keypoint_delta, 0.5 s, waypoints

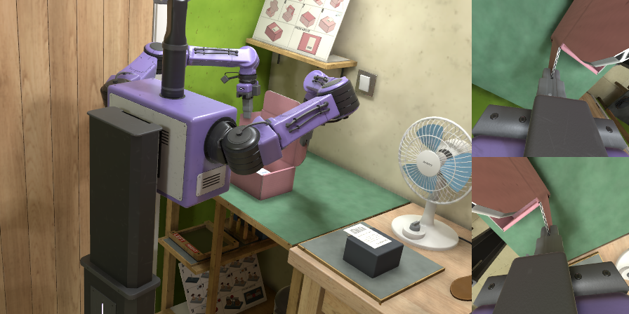R 296 654 1764, -5 99 12, 96 2 27, 2. L 108 652 1991, 11 99 -7, -44 -2 -90, 2. Base. Camera 864, 4 38 92, 100 -10 0

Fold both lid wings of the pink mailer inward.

R461500501522500509514500487 L494500462514500518490500514 B500500500
